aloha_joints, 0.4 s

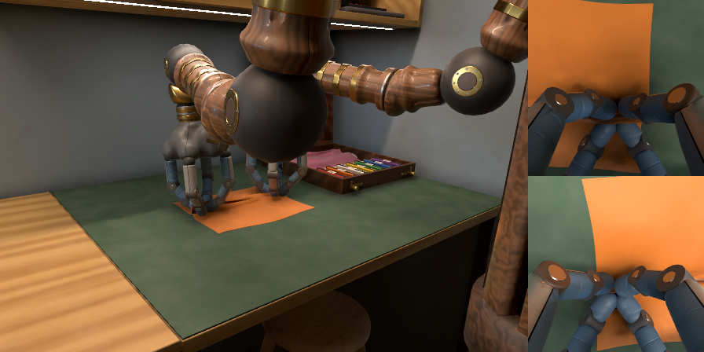R joints -27 17 6 79 3 -101 -32, 593 0 15, -11 5 -99, 58 81 -2, 10, tips 0 -16 175, 12 -1 173, 0 13 174, -12 0 173. L joints 12 6 -16 94 7 -104 -29, 558 189 14, -8 -9 -99, -82 57 2, 11, tips 0 17 174, 14 1 173, 0 -13 173, -13 0 173. Torso joints 528. Base. Camera -223 471 324, 85 -46 -28, -47 -88 3
[0.201, 0.103, -0.283, 1.649, 0.125, -1.820, -0.499, 0.06, 0.000, 0.017, 0.174, 0.014, 0.001, 0.173, 0.000, -0.013, 0.173, -0.013, 0.000, 0.173, -0.476, 0.301, 0.109, 1.387, 0.059, -1.767, -0.564, 0.05, 0.000, -0.016, 0.175, 0.012, -0.001, 0.173, 0.000, 0.013, 0.174, -0.012, 0.000, 0.173, 0.528, 0.000, 0.000, 0.000]

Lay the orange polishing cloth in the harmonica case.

[0.202, 0.099, -0.282, 1.658, 0.126, -1.820, -0.501, 0.04, 0.000, 0.015, 0.175, 0.011, 0.000, 0.173, 0.000, -0.011, 0.173, -0.010, 0.000, 0.173, -0.476, 0.299, 0.109, 1.394, 0.061, -1.765, -0.567, 0.00, 0.000, -0.014, 0.174, 0.010, 0.000, 0.172, 0.000, 0.011, 0.172, -0.010, 0.000, 0.173, 0.528, 0.000, 0.000, 0.000]
